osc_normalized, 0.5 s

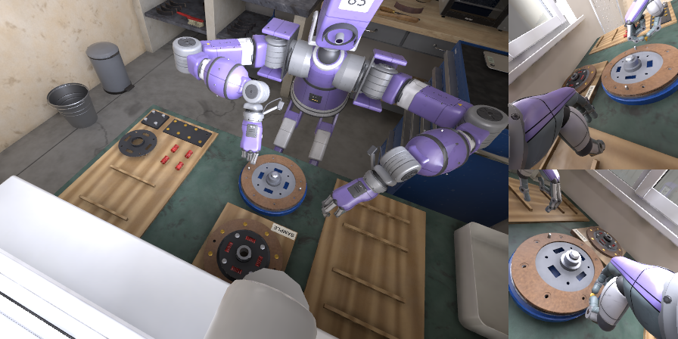R 447 -115 64, -3 -1 -100, 96 29 -3, 0, tips 17 35 106, 19 56 108, 6 43 66, -10 41 59. L 522 188 72, 0 0 -100, -69 72 0, 43, tips 14 -18 124, 23 -75 126, 6 -76 126, -10 -40 66. Base. Camera 960 51 730, -57 -17 -80, -39 92 7

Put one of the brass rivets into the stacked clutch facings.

[0.010, 0.036, -0.080, -0.005, -0.003, -0.013, 0.99, 0.000, 0.000, 0.000, 0.006, -0.006, -0.006, 0.000, 0.006, 0.000, 0.000, 0.006, 0.000, 0.000, 0.000, 0.000, 0.000, 0.000, 0.000, 0.10, 0.000, 0.000, 0.000, 0.000, 0.000, 0.000, 0.000, 0.000, 0.000, 0.000, 0.000, 0.000, 0.000, 0.000, 0.000]
